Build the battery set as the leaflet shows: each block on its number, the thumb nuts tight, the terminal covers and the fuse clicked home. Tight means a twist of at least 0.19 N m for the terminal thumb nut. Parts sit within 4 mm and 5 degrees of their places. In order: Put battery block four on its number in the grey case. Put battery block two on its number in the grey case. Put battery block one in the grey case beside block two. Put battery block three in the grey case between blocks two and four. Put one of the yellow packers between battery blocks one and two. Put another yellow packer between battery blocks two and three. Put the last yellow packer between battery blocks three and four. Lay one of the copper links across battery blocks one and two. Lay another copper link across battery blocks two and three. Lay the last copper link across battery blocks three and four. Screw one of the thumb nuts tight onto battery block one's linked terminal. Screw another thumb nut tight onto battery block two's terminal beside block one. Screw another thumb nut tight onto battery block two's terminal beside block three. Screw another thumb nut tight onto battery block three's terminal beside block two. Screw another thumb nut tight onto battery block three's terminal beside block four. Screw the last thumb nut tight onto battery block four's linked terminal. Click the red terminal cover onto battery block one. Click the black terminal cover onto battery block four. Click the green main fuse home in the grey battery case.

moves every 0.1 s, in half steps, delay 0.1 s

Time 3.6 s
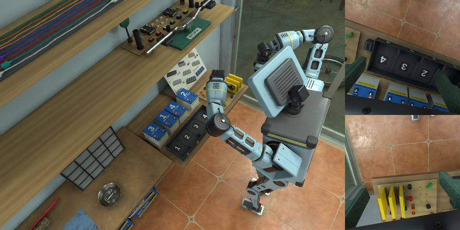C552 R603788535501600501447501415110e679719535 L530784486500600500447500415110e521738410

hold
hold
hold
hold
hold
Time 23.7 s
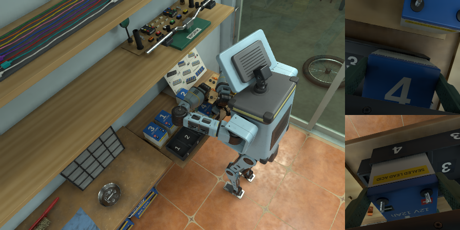C552 R525842506471593523436499423099e560778567 L503842525485598513564500577099e470774454

R503510499 L503508497e501506503
R503500499 L503498497
hold
hold
R503490499 L503488497
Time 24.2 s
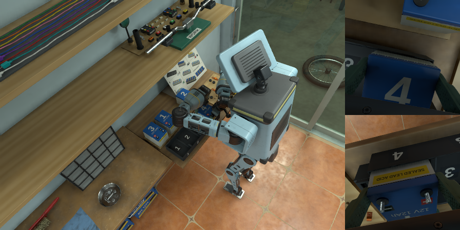C552 R525847506471593523436499423099e560780566 L503847525485598513564500577099e470776455

R503494499 L503490497
L503490497
R500504500502500501510 L501502498500502500510
R500502500500500500505 L501502498501500498505
L502504496499500497500
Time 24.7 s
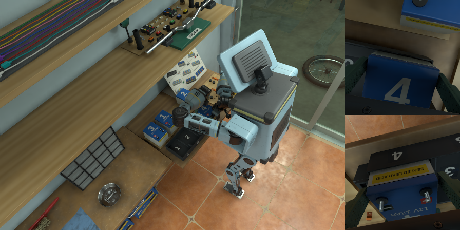C552 R525847506470592523436499423109e560781566 L503847525483598514564500577109e471776455

R500500500501500498500
R499494502 L501494498
R500472500 L503472499e500476500
R500448500 L499446502
R494428509e506452507 L494426509
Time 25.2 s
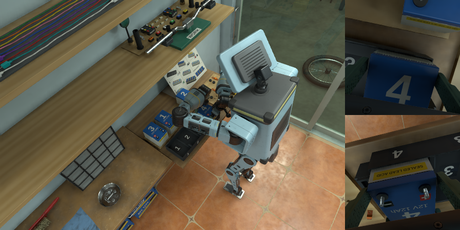C552 R525844506471593523436499423104e560780566 L503844525484598513564500577104e470775454

R484422519500500500506e514448514 L484424517500500500506
R461444543e523464524 L461444543
R442474563e528484531 L441474565
R432494576e528496533 L431494575499498502500
R432496578502498501500 L428496577
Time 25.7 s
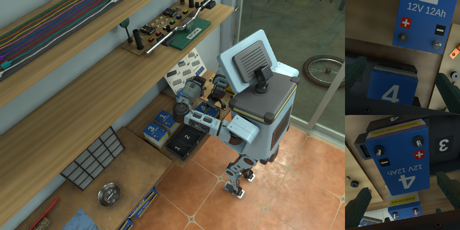C552 R516830516471593523436499423109e565771571 L493830535485598513564500577110e472768456

R433498574 L431496575501498503500
R431496574 L431496575
R437496571 L435498571
R441498567499498502500e507500505 L438498568
R450498555e504498502 L446496558501498503500
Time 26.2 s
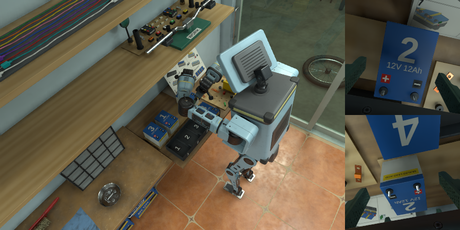C552 R498831537471593523437500422110e569772576 L475830556485598512563500578110e480772470

R461496543e498500499 L460498544
R477498525 L476500527
hold
hold
hold
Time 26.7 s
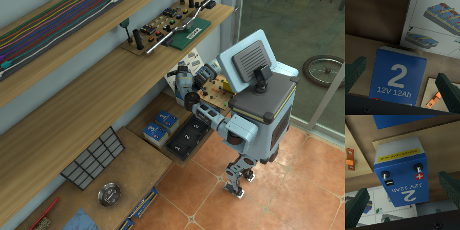C552 R491830545471593523438500422110e569772577 L468830564484598512562500578110e490775481

R499518502 L498516499
R498538504 L498536499
R497550501 L498548499
R497548501502498501500 L498546499
R500544500 L498544499
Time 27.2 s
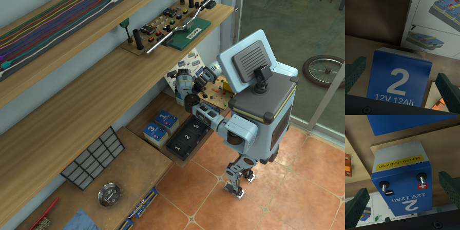C552 R490839546471593523438500422110e569776576 L467838564484598512562500578110e489778481

R500536500500500500500 L500536500
R500520500 L500520500
Le500494500
L500498500
hold
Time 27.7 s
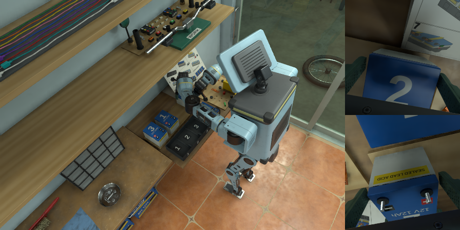C552 R490845546471593523438500422110e569781576 L467845563483598512562501578110e490782481

hold
R500500500500500500460 L500498500502500501460
R500500500500500500460 L500498500502500501460
R500500500500500500460 L500500500500500500460
R500500500500500500490 L500500500500500500460
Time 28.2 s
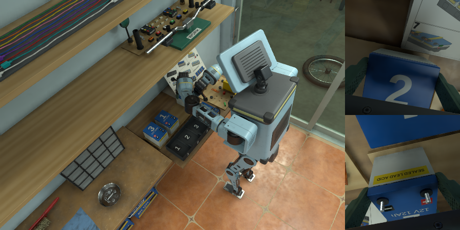C552 R490845546471593523438500422099e569781576 L467844563483598513562500578099e489781481

R500500500500500500490e499492497 L500500500500500500490
R500500500500500500490 L500500500500500500490
R500492500 L500494500500500500490
R500482500 L500482500
R500464500 L500464500
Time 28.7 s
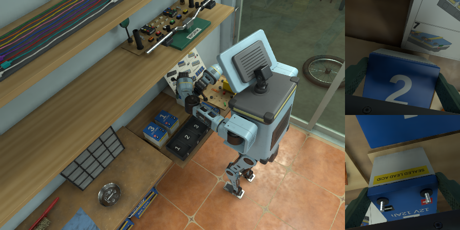C552 R490845546471593523438500421099e569780576 L467844563483598513562500578099e490781481

R500442500 L500442500
R503434499 L500430500501500503500
R507436494 L506434496
R507460492 L507458494
L501476498
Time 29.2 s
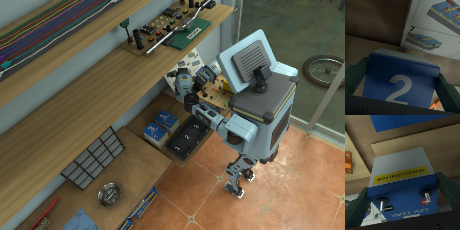C552 R490834546471593522438500421099e569775577 L468834564484598513562500578099e489776480

hold
hold
hold
R506468496 L503464497
R507444494 L504442495
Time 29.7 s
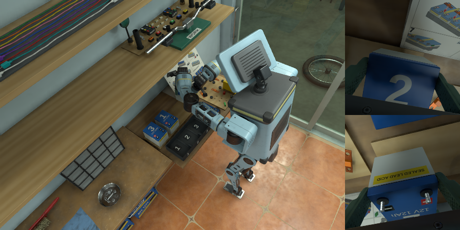C552 R490834546471593523438500421099e569774577 L467833564484598513562500578099e489776480

R513418490e504456500 L510412491
R523410481e507450499 L522406483
R545428464e510458502 L541424467
R562456448502502501500e511472505 L561452451e460466449
R576482436e507482505 L575478438500500500500e457476446
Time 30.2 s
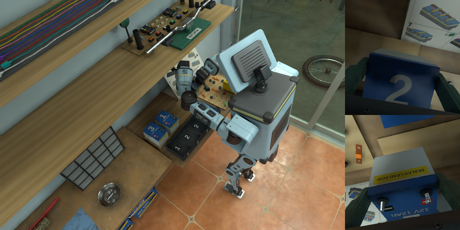C552 R496816541471593523438500422099e571765577 L473816559483598513562500578099e486766476

R582486432e504484502 L579484433500500500500e465478449
R584488431502502501500e502484496 L584484432500500500500e475478455
R586490431e496484490 L586486431e481480462
R586490431502502501500e489484485 L584486432500500500500e485482468
R581492434e482484480 L581486434e490482477
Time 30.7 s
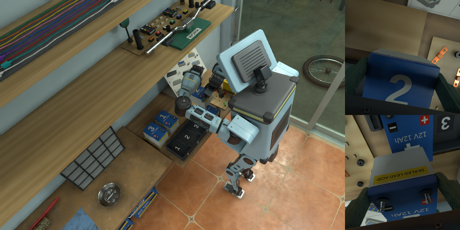C552 R517815523471593523437500422099e572762577 L495815542483598514563500577099e476761463

R567492445502502501500e480486479 L566486445498500499500e494484483
R548490461e484488481 L547486459e497486490
R527490481e490490487 L524484477500500500500e499490493
R511492494e496492494 L510486491e501494498
Re500492496 Le501494498
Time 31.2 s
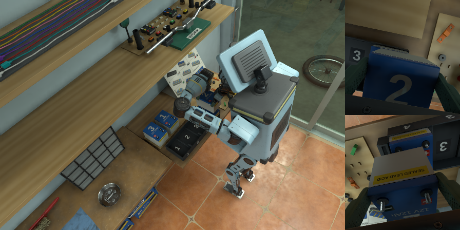C552 R530815512471593523437499423099e568760573 L508815531484598513564500577099e475759459

hold
hold
B500502500
B500505500
B500510500
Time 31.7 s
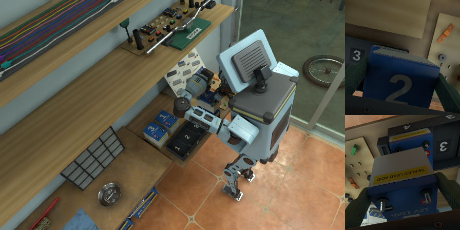C552 R530816512471593523436499423099e568760573 L507815531484598513564500577099e474759458

R502490496 B500514500
B500519500
B500523500
B500526500
B500529500
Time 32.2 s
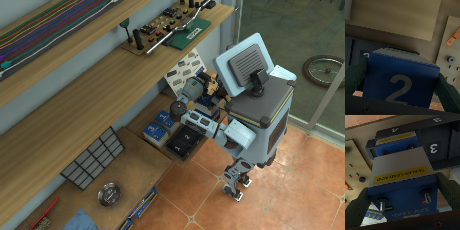C552 R523816505471593523436499423099e562760566 L501815523484598513564500577099e469759452

B500532500
B500534499
B500536499
B500536500
B500537500
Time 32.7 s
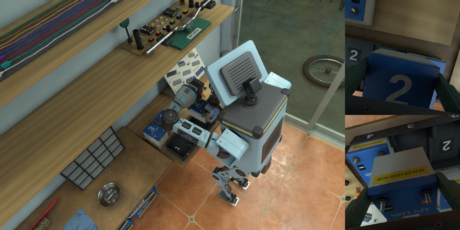C552 R512816491471593523436499423099e551760553 L489815509484598513564500577099e458759439

B500537500
B500536500
B500534500
B500533500
B500531500
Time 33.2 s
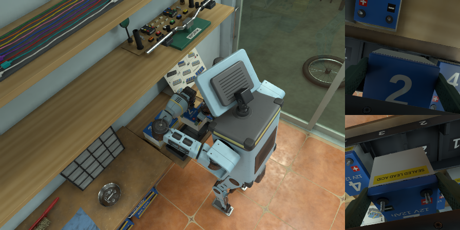C552 R499816475471593523436500423099e538760537 L477815494484598513564500577099e445759423

B500528500
B500525500
B500521499
B500517499
B500512500
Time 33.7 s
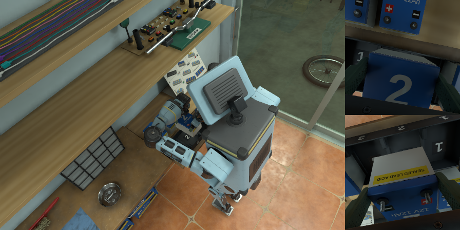C552 R490816465471593523436500423099e529760526 L468815483484598514564500577099e435759412

B500507500
B500503500
hold
hold
hold
